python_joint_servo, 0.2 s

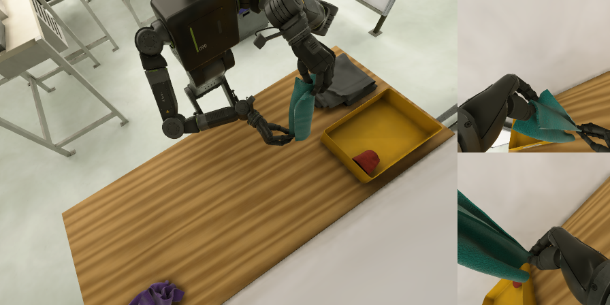R joints 40 19 -71 98 142 57 -13, 547 50 1017, 64 76 -11, 77 -64 0, 0, tips 14 39 125, 18 52 126, 4 51 126, -12 47 122, -27 49 109. L joints 89 18 -54 94 37 -108 58, 557 79 1274, 24 3 -97, -96 -13 -24, 2, tips 10 -40 123, 20 -55 125, 3 -59 127, -13 -49 121, -28 -51 109. Torso joints 371. Base. Camera 813 -283 1786, -41 11 -91, 53 84 -14
right.servo_j([0.696, 0.328, -1.232, 1.714, 2.484, 0.988, -0.220])
right.gripper.move(0.000)
right.move_thumb(0.014, 0.039, 0.125)
right.move_index(0.018, 0.052, 0.126)
right.move_middle(0.004, 0.051, 0.126)
right.move_ring(-0.012, 0.047, 0.122)
right.move_little(-0.027, 0.049, 0.109)
left.servo_j([1.559, 0.307, -0.936, 1.633, 0.651, -1.878, 1.006])
left.gripper.move(0.002)
left.move_thumb(0.010, -0.040, 0.123)
left.move_index(0.020, -0.055, 0.125)
left.move_middle(0.003, -0.059, 0.127)
left.move_ring(-0.013, -0.049, 0.121)
left.move_little(-0.028, -0.051, 0.109)
torso.move(0.371)
base.move(0.000, 0.000, 0.000)

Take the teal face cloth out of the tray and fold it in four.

right.servo_j([0.700, 0.363, -1.238, 1.715, 2.467, 0.932, -0.201])
right.move_thumb(0.019, 0.069, 0.112)
right.move_index(0.020, 0.034, 0.118)
right.move_middle(0.005, 0.043, 0.121)
left.servo_j([1.551, 0.337, -0.942, 1.655, 0.674, -1.850, 1.009])
left.gripper.move(0.000)
left.move_thumb(0.018, -0.062, 0.114)
left.move_index(0.020, -0.043, 0.120)
left.move_middle(0.005, -0.047, 0.121)
torso.move(0.375)
